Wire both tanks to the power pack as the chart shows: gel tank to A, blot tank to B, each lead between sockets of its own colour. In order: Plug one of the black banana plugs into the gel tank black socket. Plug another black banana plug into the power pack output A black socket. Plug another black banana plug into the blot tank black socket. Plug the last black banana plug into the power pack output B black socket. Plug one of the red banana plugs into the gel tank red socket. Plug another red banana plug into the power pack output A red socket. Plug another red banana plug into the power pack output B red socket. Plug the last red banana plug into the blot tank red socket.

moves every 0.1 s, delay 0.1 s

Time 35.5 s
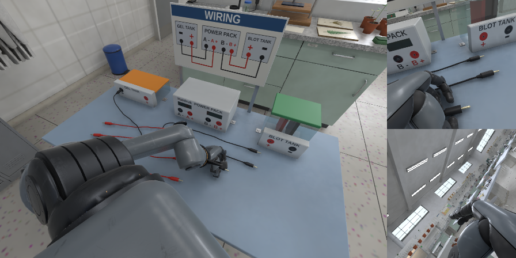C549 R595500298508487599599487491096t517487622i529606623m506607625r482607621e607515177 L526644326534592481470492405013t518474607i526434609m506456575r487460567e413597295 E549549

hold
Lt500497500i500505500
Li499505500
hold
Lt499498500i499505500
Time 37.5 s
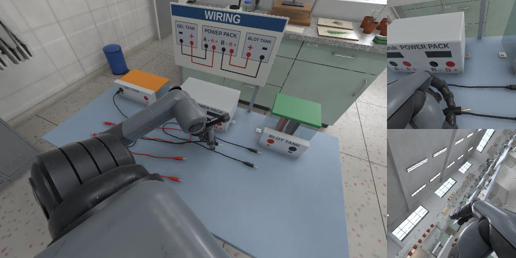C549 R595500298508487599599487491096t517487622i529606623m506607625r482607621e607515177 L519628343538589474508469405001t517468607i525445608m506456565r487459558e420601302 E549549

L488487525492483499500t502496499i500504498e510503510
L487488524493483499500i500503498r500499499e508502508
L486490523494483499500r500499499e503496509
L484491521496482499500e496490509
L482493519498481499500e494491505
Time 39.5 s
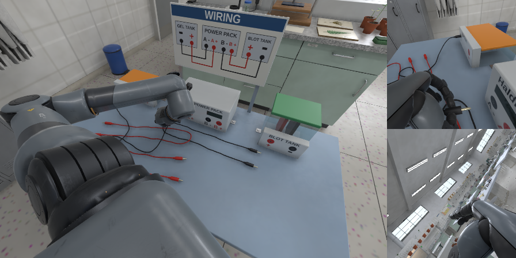C549 R595500298508487599599487491096t517487622i529606623m506607625r482607621e607514177 L477628372520590540597487479002t518468607i525445609m506455563r486457556e411569317 E549549

L498516508496496505500e515495517
L500507504497498502500t501494498i499505498e507498508
Lt501495498i499504498
Lt501496498
hold
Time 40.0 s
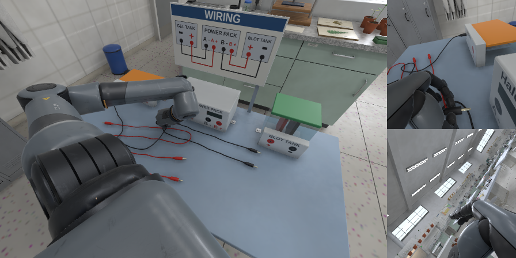C549 R595500298508487599599487491096t517487622i529606623m506607625r482607621e607514177 L476633375512592537599493486001t517468607i525445609m506455563r486457556e416566324 E549549

L502501503500502499500
L505501511502504499500e502490505
L506500517503506499500e506486508
L507499518502506498500e504492505
L507500515501504498500t502495498i500505497
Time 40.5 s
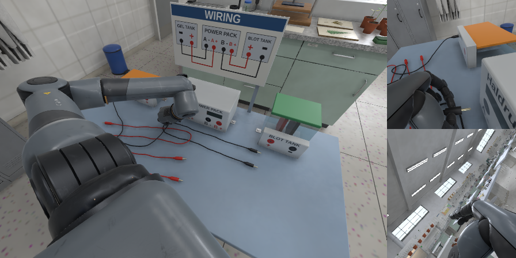C549 R595500298508487599599487491096t517487622i529606623m506607625r482607621e607515177 L478633380516591538597492479001t517468607i525445609m506455563r486457556e417563326 E549549

L505500511t502496498i500504498
L504500508
L503500506
L502500504
L502499503
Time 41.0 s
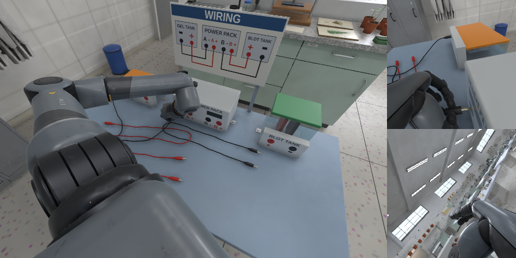C549 R595500298508487599599487491096t517487622i529606623m506607625r482607621e607514177 L480634385518591538597490477002t518468607i525445609m506455563r486457556e419564328 E549549

L501499502
hold
hold
L502500503502497499500
L505500506504494499500t501494498i499506497m500500501r500500501
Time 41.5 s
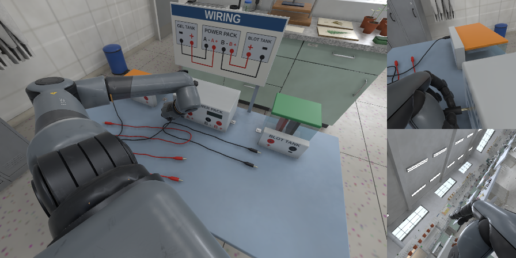C549 R595500298508487599599487491096t517487622i529606623m506607625r482607621e607514177 L481633386518590539597490477002t518468607i525445609m506455563r486457556e420564328 E549549

L507499507505493498500t502492497i500508496
L507499507506493497500t501489496i499511494e509507505
L506500507505492498500t502487495i499512493e509503507
L506500506504493499500t503485494i499515491m500500499r500500499e510504507
L506500507503496499500t505484493i499516489e509502506
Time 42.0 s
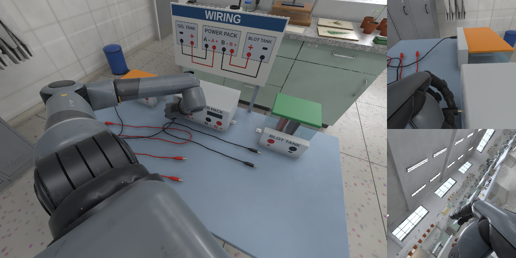C549 R595500298508487599599487491096t517487622i529606623m506607625r482607621e607514178 L483633389515586548599489490000t515466606i525445609m506455564r486457557e424568331 E549549

L506500508501498499500t506483492i499518488e507497506
R502501502 L507500510t506483492e508498506
L507500510500499500500e507501505
L507500509i499519487e506502504
Le504501503
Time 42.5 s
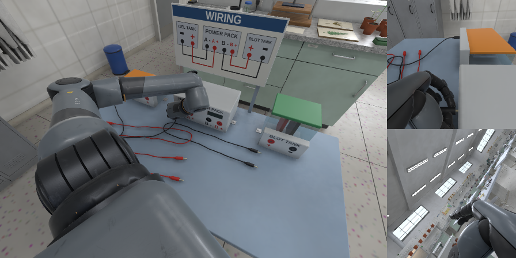C549 R595500298508487599599487491096t517487622i529606623m506607625r482607621e607515178 L484633391513586550599489494000t512464606i525444609m506455563r486457556e427567334 E549549

hold
hold
L503500503
L500499499t506491496i499512492m500501503r500501502
L500499498t504501499i500500497m500502507r500501505
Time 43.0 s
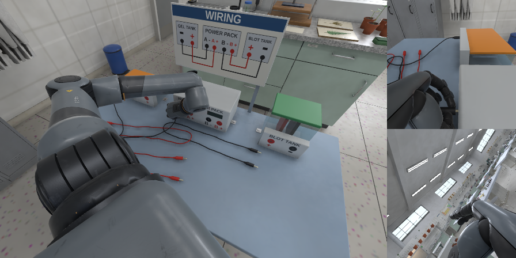C549 R595500298508487599599487491096t517487622i529606623m506607625r482607621e607515177 L484633390513585550599488494000t512464606i525444610m506455563r486457556e426566333 E549549

L500499498t503509502i501490499m500501507r500503508
L500498498t502511502i501489499m500501508r500502508
R500500500 L498497496t503510502i501489500m500500506r500501507
R499500501 L495492494502500500500t502504500i500496500r500500506
L494487490503499499500r500500503
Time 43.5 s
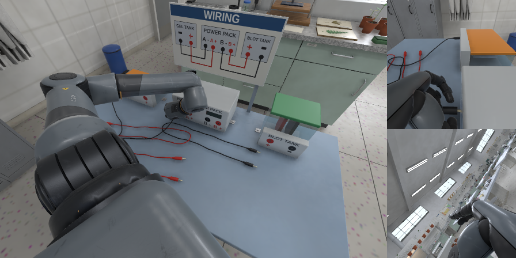C549 R595500298508487599599487491096t517487622i529606623m506607625r482607621e606514177 L482632388513585551599488494013t516474608i526432608m506457574r487460567e425564332 E549549

R499500500 L491482484504499499500r500499500
L489481479505500499500r500500498
L490485479504500499500i500501501r500500498e491471492
R501500499 L492490482503500500500e495478494
L496495490501500500500
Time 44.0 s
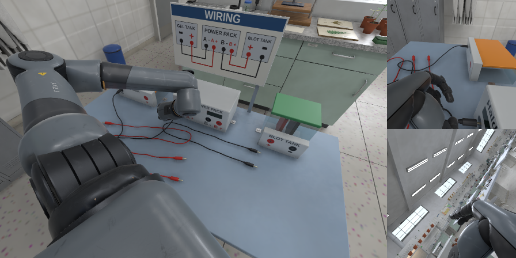C549 R594500299508487599599487491096t517487622i529606623m506607625r482607621e607514178 L478623379515581557599487493013t517474607i526433609m506457575r487460567e420550329 E549549

hold
hold
hold
L502503506495503502500
L505507512490505504500
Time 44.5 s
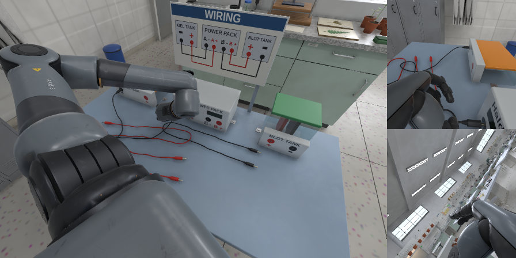C549 R595500298508487599599487491096t517487622i529606623m506607625r482607621e607514177 L477622378515581557599487493013t517474607i526433609m506457575r487460567e419547328 E549549

R500500500 L507511517487507505500
L508515519486507505500
L507518517490505503500
L506519512496502501500
L503512506499501500500
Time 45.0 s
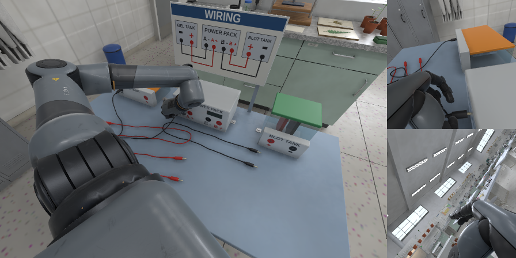C549 R595500298508487599599487491096t517487622i529606623m506607625r482607621e607514177 L481630386513592537598492485013t517474607i526434609m506457575r487460567e423556332 E549549

hold
hold
hold
Lt500498500i500503499
Lt500495500i500506499
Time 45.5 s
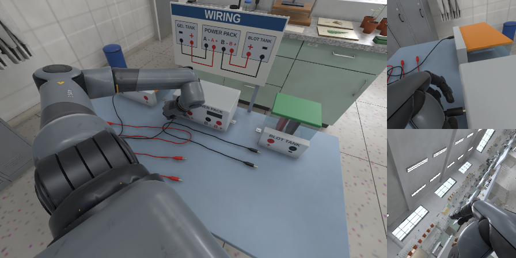C549 R595500298508487599599487491096t517487622i529606623m506607625r482607621e607514177 L481632387514592537598492484013t517474607i526434609m506457575r487460567e424559333 E549549

hold
Li500505500
Li500504500
Lt500499500i500504500
Lt500498500i500505500
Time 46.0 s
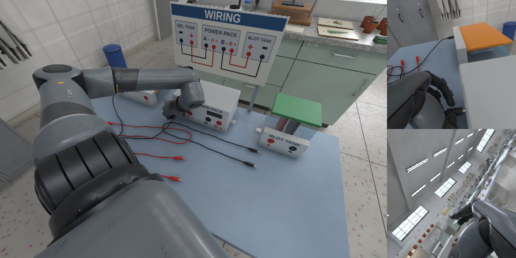C549 R595500298508487599599487491096t517487622i529606623m506607625r482607621e607514177 L481632387514592537598492484004t517469608i525441609m506457575r487460567e424559332 E549549

Lt500497500i500504500
Lt500496500i500504500
Lt500497499i500502499
Lt501491495i499509494m500500498r500500498
Lt503484491i499514489m500500497r500500497
Lt503482490i499516488
L502500501502499500500t503481490i499517488m500500497r500500497
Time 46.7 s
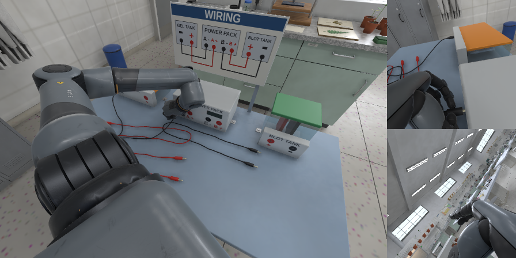C549 R595500298508487599599487491096t517487622i529606623m506607625r482607621e607514177 L481632387514592537598492484001t517468608i525444609m506457573r487460565e424559332 E549549

L503500503504497499500m500500497r500500497
L504500504505496497500m500500497
L505500505506495497500t505482491i499518488m500500497r500500497
L506500506505495498500
L506499506504495498500i499519487m500500497r500500497
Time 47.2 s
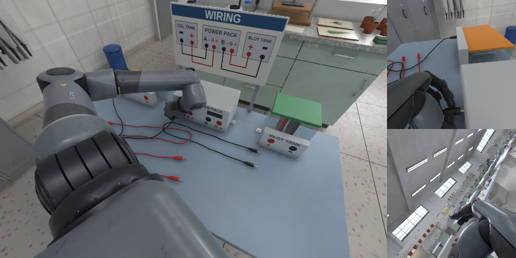C549 R595500298508487599599487491096t517487622i529606623m506607625r482607621e607514178 L483632388514589543599490489000t514465607i525444610m506457569r487460561e425562333 E549549

L506499508
R502501501 L507499509502499499500t506483491m500500497r500499498
L508499510501499500500
L508499509
R503501502 L507499508501500499500t508484492m500499498r500499499
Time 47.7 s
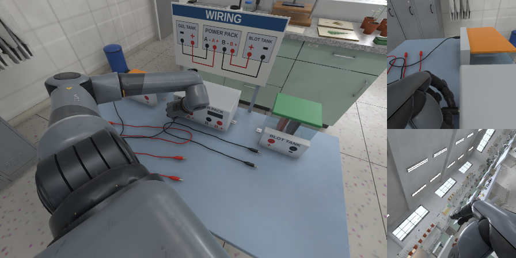C549 R595499298508487599599487491096t517487622i529606623m506607625r482607621e607515178 L484632390512587547599489494000t512463606i525443610m506456565r487459558e427565334 E549549

hold
hold
hold
L502499502r500499499
R502501502 L500499500t507491495i499514490m500500503r500500501
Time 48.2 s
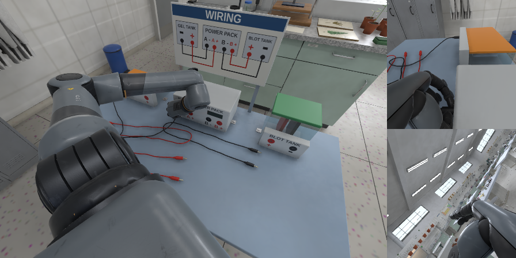C549 R595499298508487599599487491096t517487622i529606623m506607625r482607621e607515177 L484632390512587547599489495000t512462606i525443610m506456563r487458557e428565334 E549549

R501501502 L499498499t505502500i500501496m500500506r500501505
L499498498t503510501i501491498m500503509r500502509
L500497498500500500500t503511502i501489499m500501508r500502509
L498495496t503511502i501490500m500500506r500501507
R500500500 L498488492502501500500t502504500i500496500r500500503
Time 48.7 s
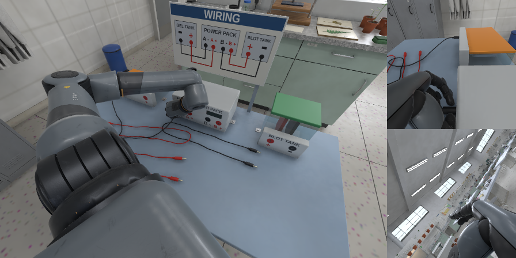C549 R595500298508487599599487491096t517487622i529606623m506607625r482607621e607514177 L483632389513587548599489494006t515470607i525437608m506458572r487460565e426563333 E549549

L499480486504504499500r500499500e492479495
L507478481502510499500i500501500r500500499e491474495
L515480479501515500500e496473497
R500500499 L520484479500518501500e500477499
L522487480499519501500e499480498
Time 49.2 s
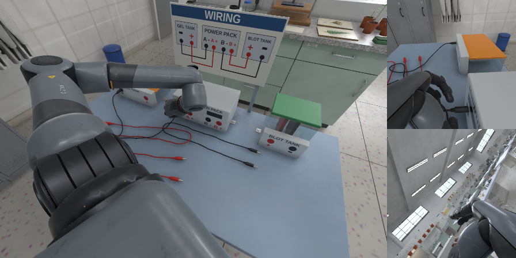C549 R595500298508487599599487491096t517487622i529606623m506607625r482607621e607514178 L487622381522585548597488477013t517474607i526433609m506456575r487460567e422550331 E549549

L522489481498518501500e501482499
L521489481498518501500e503481499
R500499499 L522489481498518501500
L522492480498519501500
L521495481499518501500
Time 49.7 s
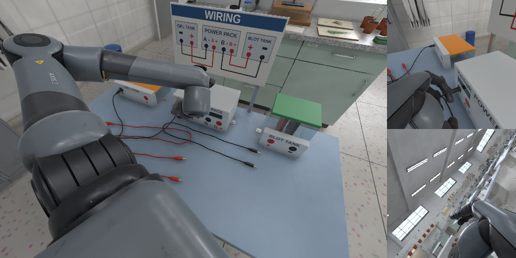C549 R595500298508487599599487491096t517487622i529606623m506607625r482607621e607515177 L499616371534587537585489448013t517474607i526433609m506456575r487460567e423542331 E549549

L521497482499518501500
L522499482499518501500
L522501481499518501500
L522503482499518501500
L522505482500518501500
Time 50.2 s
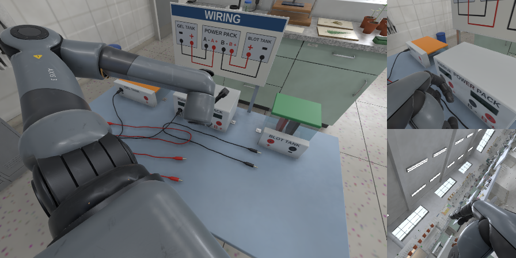C549 R595500298508487599599487491096t517487622i529606623m506607625r482607621e607515177 L511615360542588522563490423013t517474607i526433609m506456575r487460567e424540331 E549549

L522506481500519501500
L522507481499519502500
L522509481499518502500
L522510481500518501500
L522511481500518501500
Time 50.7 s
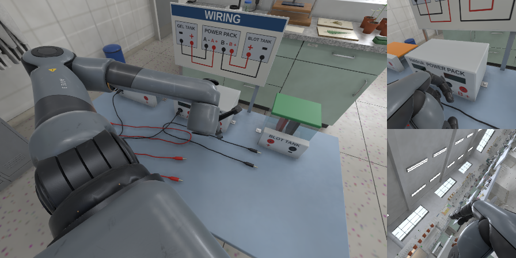C549 R595500298508487599599487491096t517487622i529606623m506607625r482607621e607515177 L523619349544590506533491406013t517474607i526433609m506456575r487460567e425551334 E549549

L522512482500518501500
L522513482500518501500
L522513481500518501500
L522514481501518501500
L521514482501517501500
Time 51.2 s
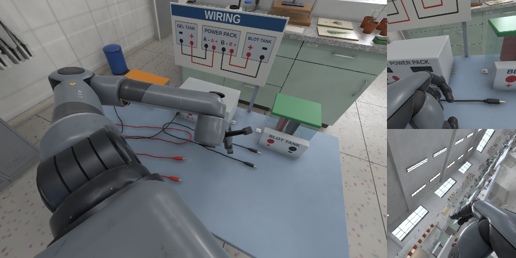C549 R595500298508487599599487491096t517487622i529606623m506607625r482607621e607515177 L535625339541591492499491400013t517474607i526433609m506456575r487460567e429563336 E549549

L518512485500514501500
L513509489500511501500
L507505494500506500500
hold
L500500500500500500500
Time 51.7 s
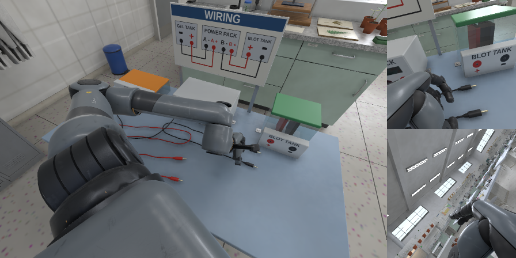C549 R595500298508487599599487491096t517487622i529606623m506607625r482607621e606515177 L543631331536592483476492403013t517474607i526433609m506456575r487460567e434571337 E549549

hold
L501501500
L507507499
L514514497
L519520496500500501500
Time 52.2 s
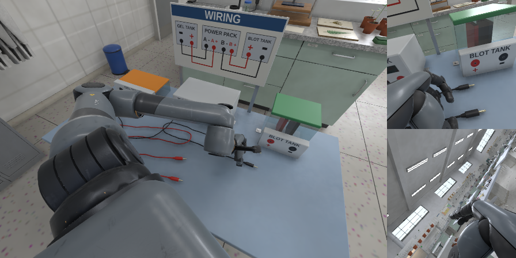C549 R595500298508487599599487491096t517487622i529606623m506607625r482607621e607515177 L546633331536592483476492403013t517474607i526433609m506456575r487460567e435573337 E549549

L519523496
L513520496
L506515497
L502508499
hold
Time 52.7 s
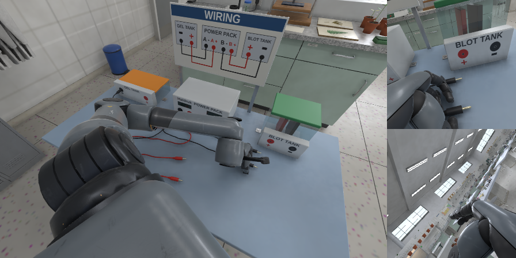C549 R595500298508487599599487491096t517487622i529606623m506607625r482607621e606515177 L552644329535592483476492403013t517474607i526433609m506456575r487460567e443585336 E549549

hold
hold
L500501501500501500500t500496500i500505500
L500501502
hold
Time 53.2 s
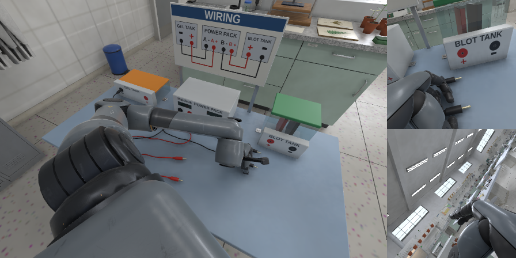C549 R595500298508487599599487491096t517487622i529606623m506607625r482607621e607515177 L553644329535592483475492403010t517473607i526435609m506456575r487460567e443585336 E549549

Lt500498500i500505500
Lt500498500
Li500504500
Lt500498500i500505500
Lt499497501
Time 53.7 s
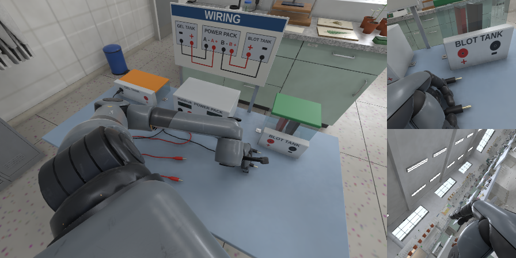C549 R595500298508487599599487491096t517487622i529606623m506607625r482607621e607515177 L552644330535592483475492403004t518469607i525442609m506456575r487460567e443585336 E549549

Lt499499501i500500501
Lt500498499i500502498m500500499r500500499
Lt501494497i500506496m500500497r500500497
L501500501t501491496i499509494
L502490500500498499500t501492497m500500497r500500497e500502499
